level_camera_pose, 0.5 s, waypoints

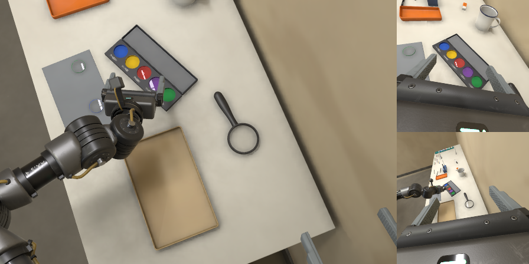R 223 612 10, -26 40 88, 96 0 29, 110. L -135 968 374, 5 56 82, 100 0 -7, 110. Camera 1083, 2 97 24, 100 -2 0
R556653252474540588596500529110 L466742344505556582600500493110

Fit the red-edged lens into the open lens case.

done
